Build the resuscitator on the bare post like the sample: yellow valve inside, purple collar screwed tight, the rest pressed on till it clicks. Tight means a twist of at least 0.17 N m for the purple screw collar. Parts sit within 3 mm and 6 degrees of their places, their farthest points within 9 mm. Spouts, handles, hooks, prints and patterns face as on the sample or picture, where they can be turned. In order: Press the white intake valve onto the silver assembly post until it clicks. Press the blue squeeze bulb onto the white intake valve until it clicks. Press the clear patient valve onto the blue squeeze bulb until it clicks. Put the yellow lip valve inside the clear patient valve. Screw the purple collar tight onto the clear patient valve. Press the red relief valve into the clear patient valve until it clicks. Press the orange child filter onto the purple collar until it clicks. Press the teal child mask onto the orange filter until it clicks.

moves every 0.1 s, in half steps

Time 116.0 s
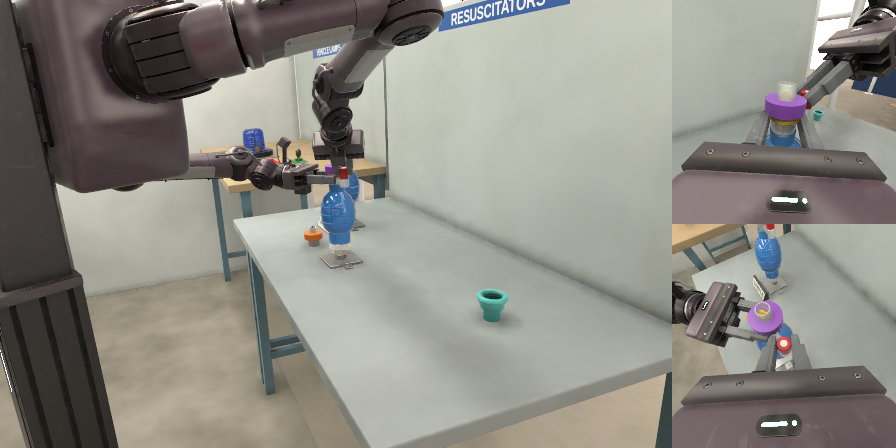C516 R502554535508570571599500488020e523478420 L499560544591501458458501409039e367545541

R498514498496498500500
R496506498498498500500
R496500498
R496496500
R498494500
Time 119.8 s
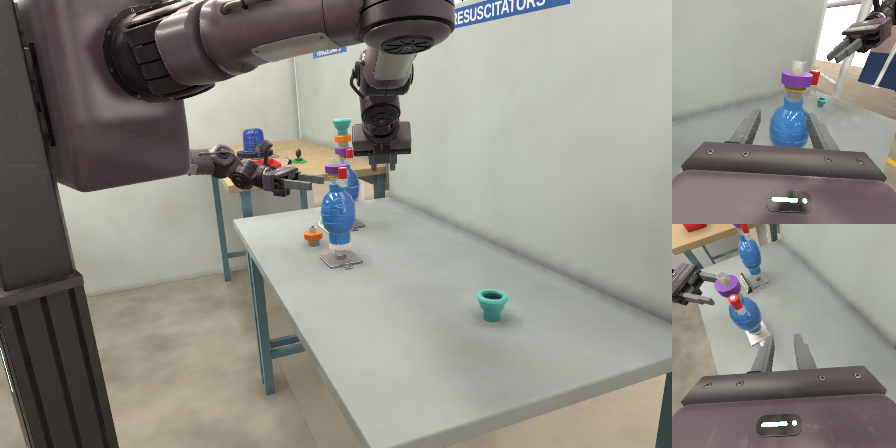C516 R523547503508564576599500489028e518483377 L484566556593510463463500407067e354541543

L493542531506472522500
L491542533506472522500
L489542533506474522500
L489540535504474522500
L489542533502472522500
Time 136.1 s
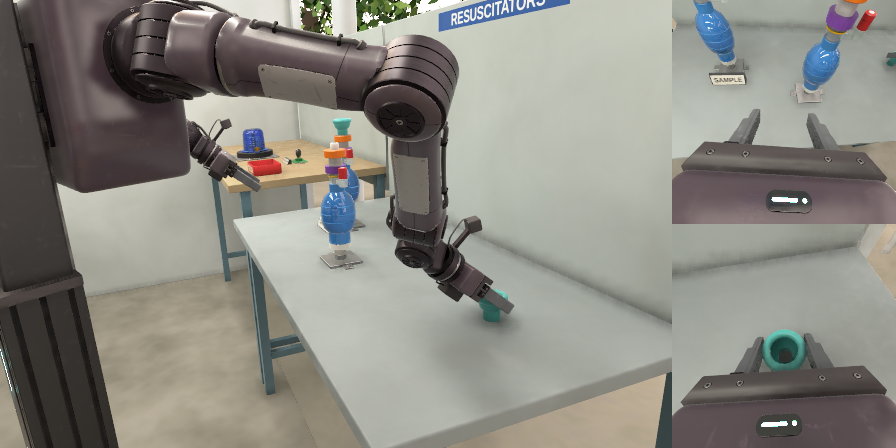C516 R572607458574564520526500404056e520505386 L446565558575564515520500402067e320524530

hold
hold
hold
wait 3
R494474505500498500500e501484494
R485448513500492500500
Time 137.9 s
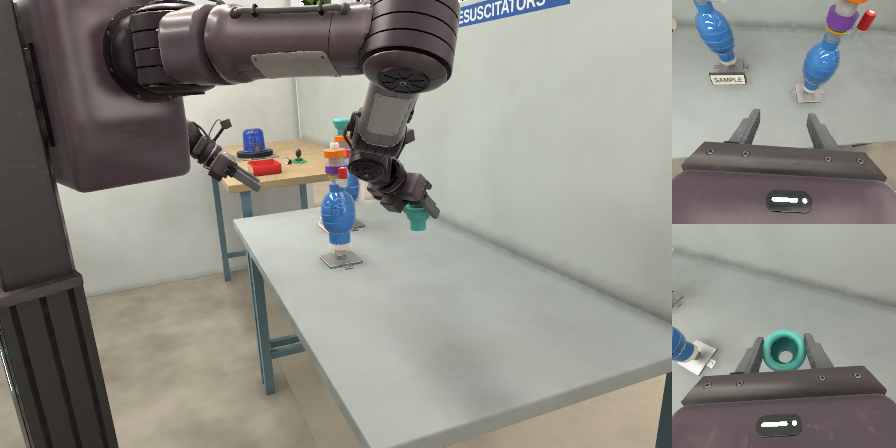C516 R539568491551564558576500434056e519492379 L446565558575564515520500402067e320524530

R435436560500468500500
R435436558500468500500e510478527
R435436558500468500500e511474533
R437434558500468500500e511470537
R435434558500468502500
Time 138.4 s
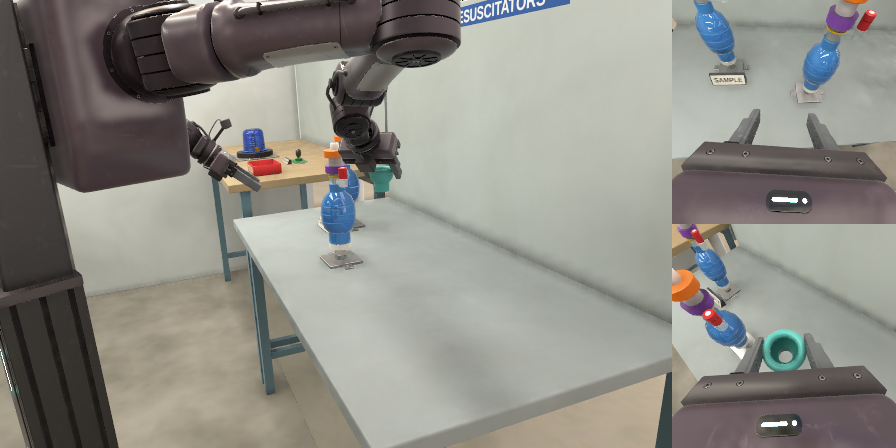C516 R522550508530564571592500461056e521486386 L446565558575564515520500402067e320524530

R435436558500468502500
R435438556500468500500
R437436556500468500500
R437436556500468500500
R440440551502470500500e500468552
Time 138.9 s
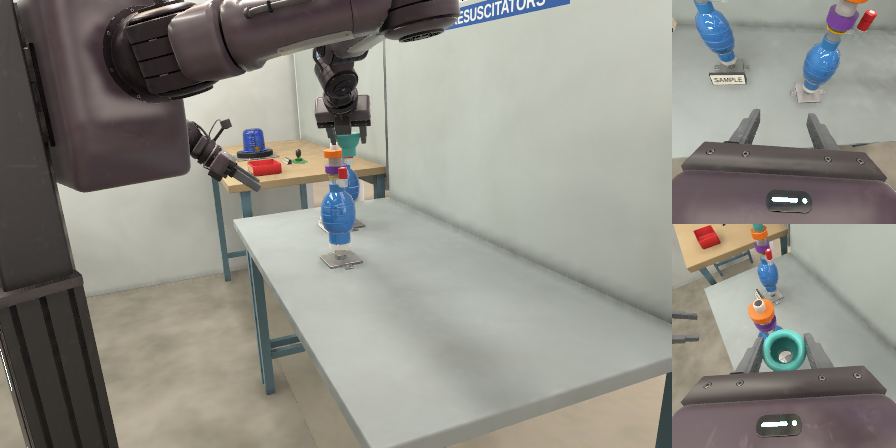C516 R504533524507564576600500491056e524479399 L445565558575564515520500402067e320524530

R449450541502476500500
R462462529500482500500
R479478514500490500500
hold
R500498496
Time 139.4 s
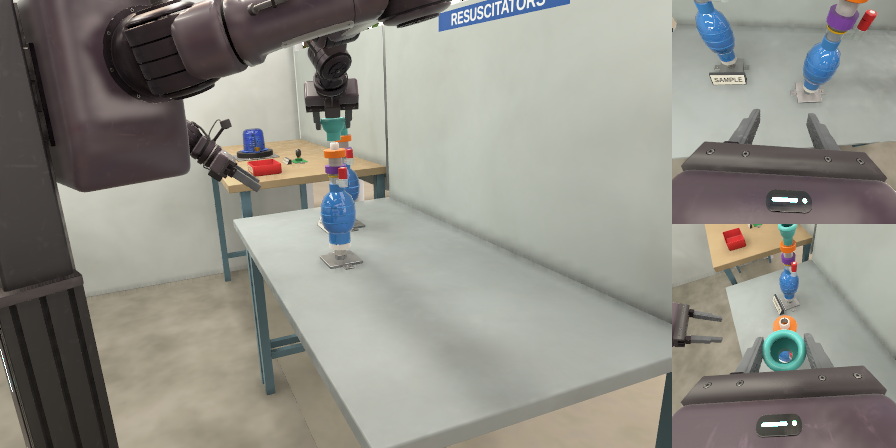C516 R497526530499564577600500502056e523474406 L445565559575564515520499402067e320524530

hold
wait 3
R502500496
hold
hold
hold
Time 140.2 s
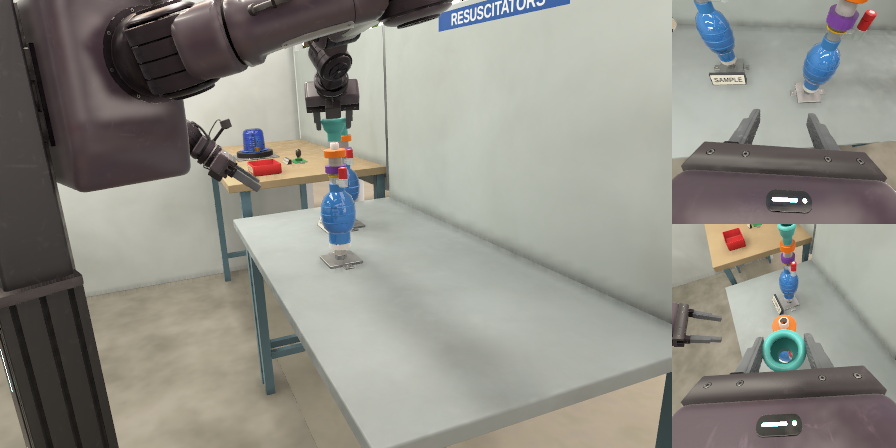C516 R497526529499564577600500502056e523474406 L445565558575564515520499402067e320524530

R498498522510500501500
R498498548520500500500
R499500560524500500500
R497500560524500500500
R498504548520500500500
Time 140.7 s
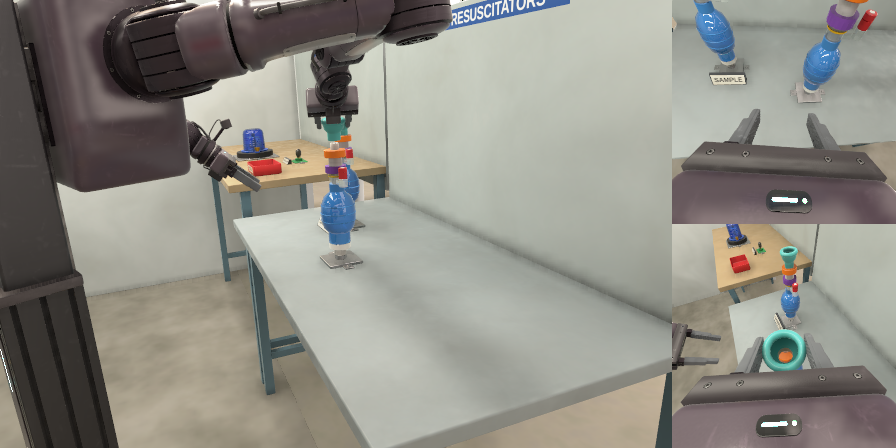C516 R497527542498551586600500502056e524480412 L446565559575564515520499402067e320524530

R499508532516500501500
R499508516
R499506506
R498504504
R498502504
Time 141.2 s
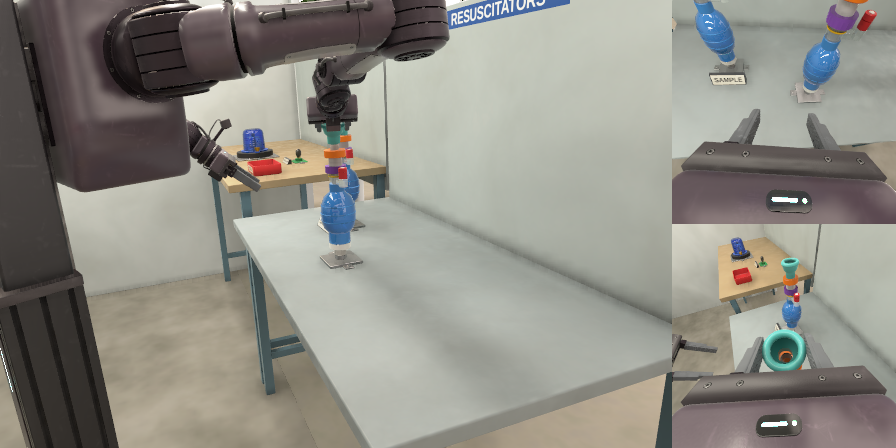C516 R497529548498545589600500502056e524484415 L445565558575564515520500402067e319524530

R500502502498500500500
R500504500496500500500
R500504504486500499500
R499506508478500500500
R499504508474500500500
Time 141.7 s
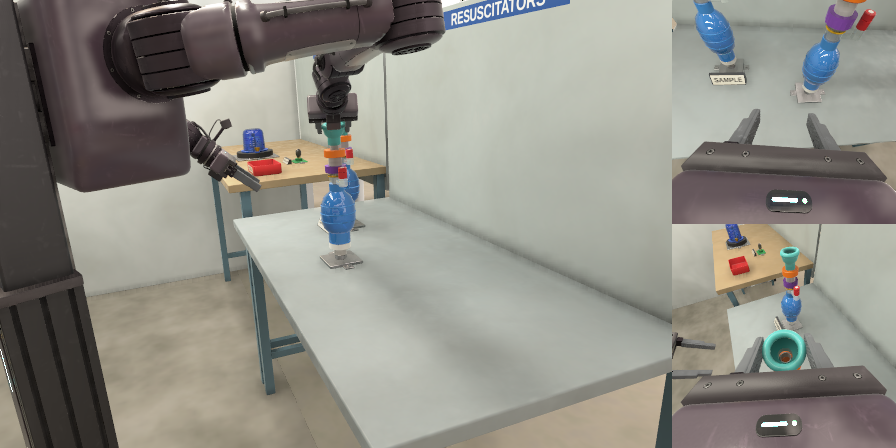C516 R497530549498554584600500502056e523481420 L446565558575564515520500402067e320524530

R498506504476500498500
R500502500484500499500
hold
hold
R500498496
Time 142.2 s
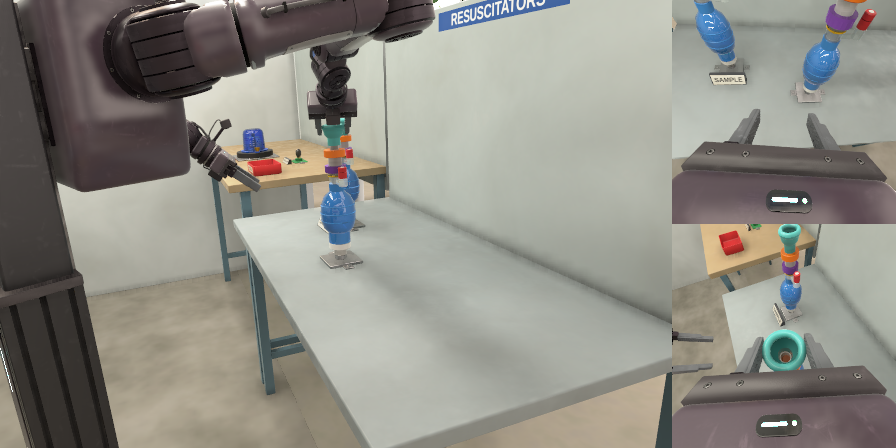C516 R497531550498564577600500502056e522477426 L445565559575564515520499402067e320524530

hold
hold
R500508496
R499518494e500502502
R499520492
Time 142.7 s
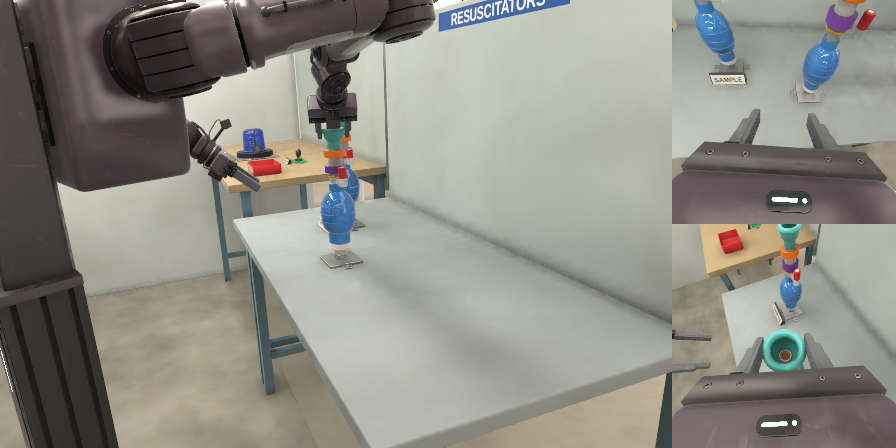C516 R497534550498564577600500502056e522477426 L445565559575564515520499402067e320524530

R499516492498500498500
R499522492
R499530494496500500500
R501534494
R501536494
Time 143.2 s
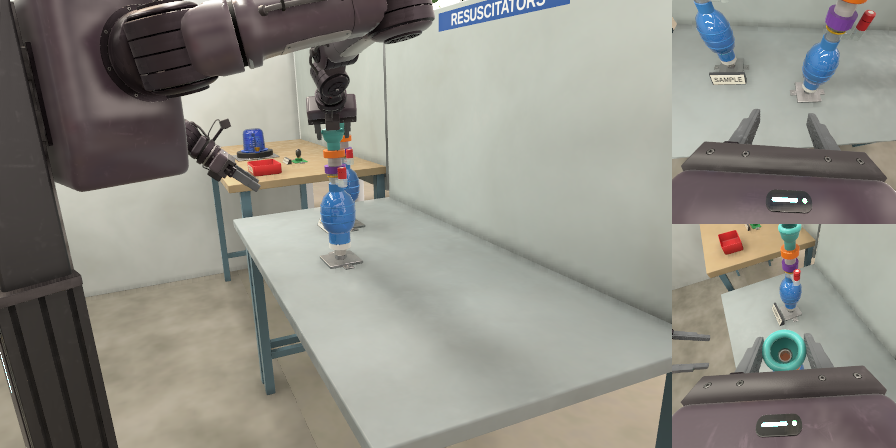C516 R496534550499563577600499502056e522477426 L445565558575564515520500402067e320524530

R501536494494502501500
R501536492
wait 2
R501526494
R501516494494500501500
R500508496496500500500
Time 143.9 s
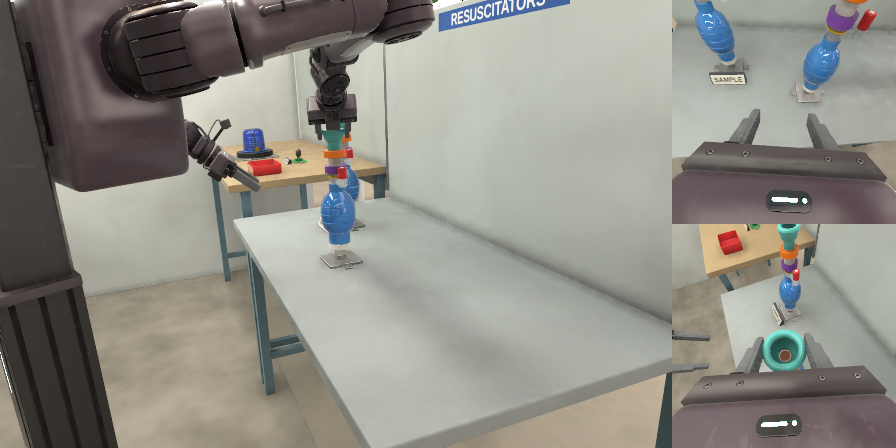C516 R497534550499564577600500501056e522477426 L445565558575564515520499402067e320524530

R500500496498502500500
R498496496
R498494496500500500500
R500492496
R500492496500502500500
hold
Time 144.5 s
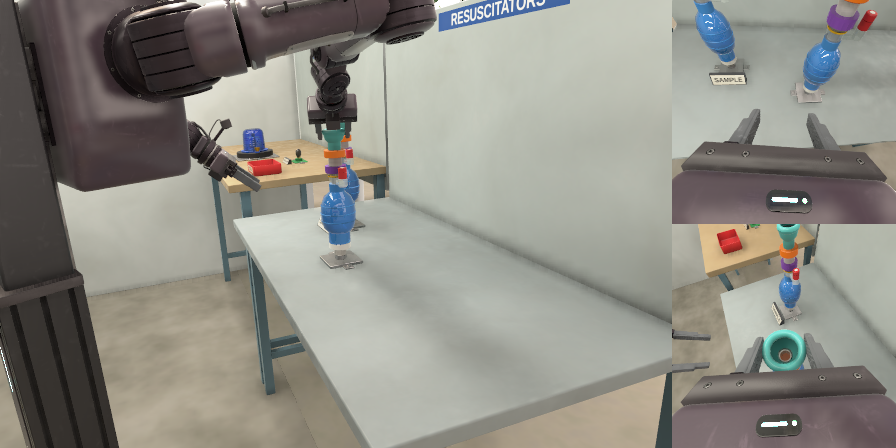C516 R497534550499564577600500501056e522477426 L446565559575564515520499402067e319524530

hold
R500496496
R500498496500500500516
hold
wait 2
R499500494
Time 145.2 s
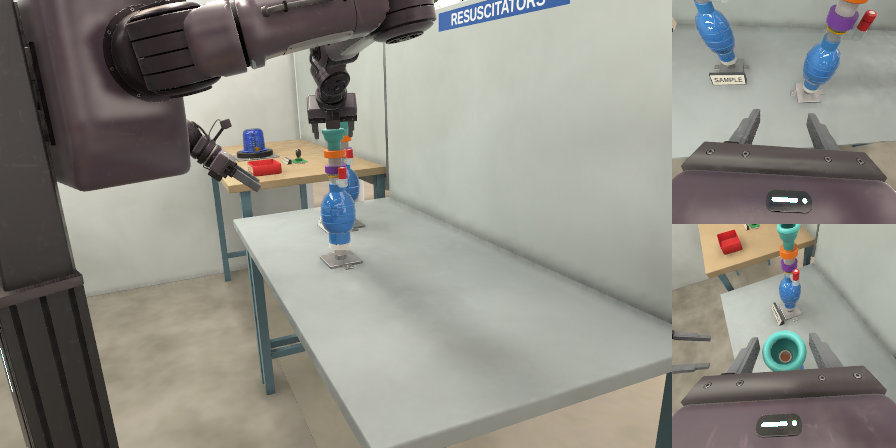C516 R497534550499564577600500501072e522477426 L445565558575564515520499402067e319524530

hold
R500502496
hold
hold
R500476480
R501452462
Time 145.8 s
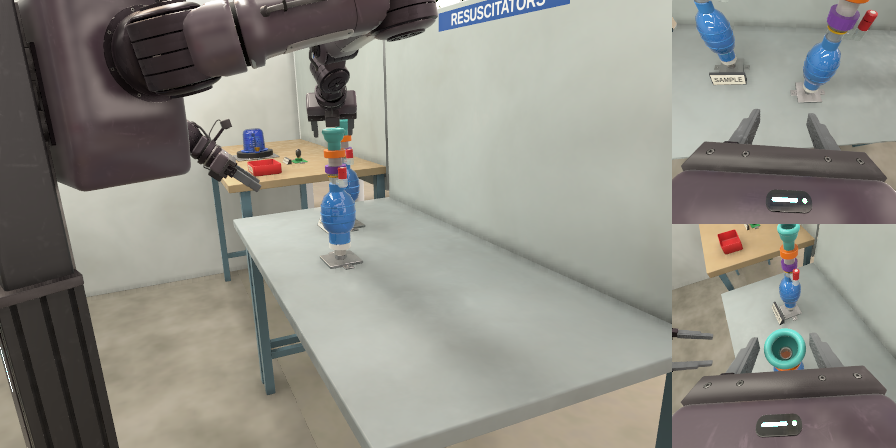C516 R497531547499564577600500501072e522476424 L445565559575564515520499402067e319524530

R509444445
R520454432500502500500
R539480420500506500500
R553504413500508500500e502510407
R559518411500508500500e496518406
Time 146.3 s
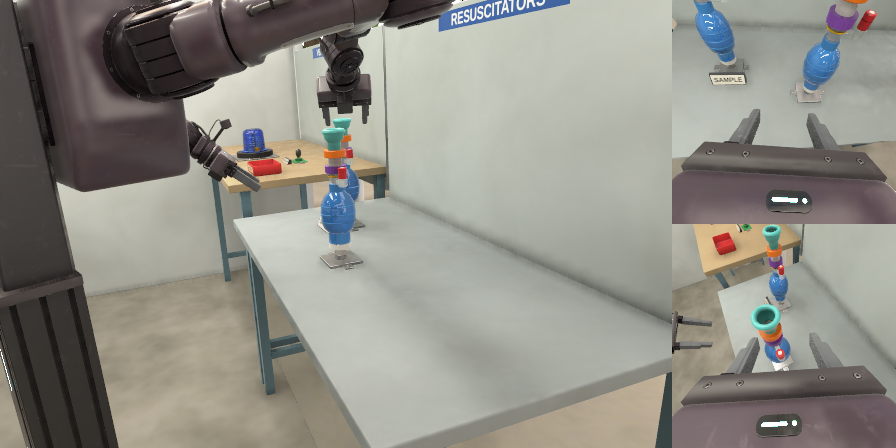C516 R506525527503564577600500496072e523475403 L445565558575564515520499402067e320524530

R559518411500508500500e490522403
R559518411500508500500
R555516415500506500500
R546514430500506500500
R534512449
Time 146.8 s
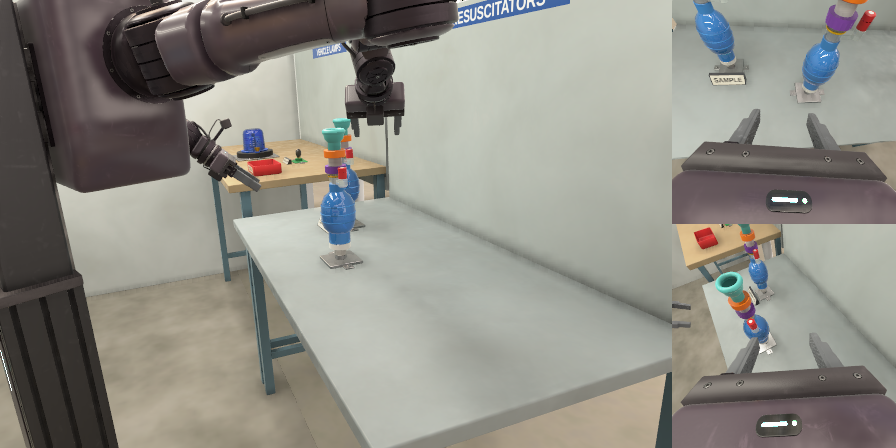C516 R521529505508564577599500490072e518482378 L446565558575564515520500402067e320524530

R518506472498502500500
hold
hold
hold
hold
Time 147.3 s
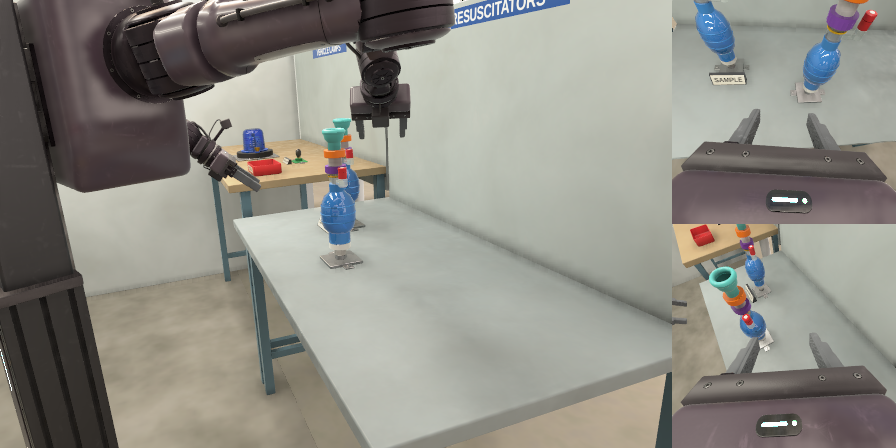C516 R523530503508564576599500489072e517483375 L445565559575564515520500402067e320524530

hold
hold
hold
hold
hold
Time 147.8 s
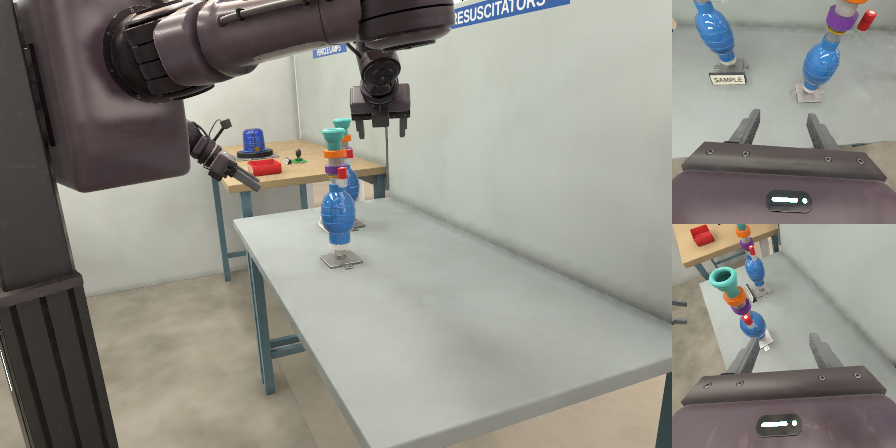C516 R522530503508564576599500489072e517483375 L446565558575564515520500402067e320524530

hold
hold
hold
hold
hold
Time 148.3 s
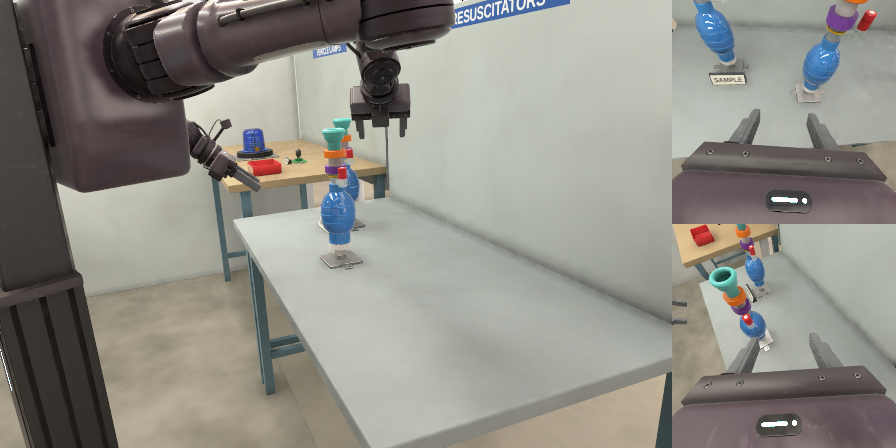C516 R522530503508564576599500489072e517483375 L446565558575564515520500402067e320524530

done
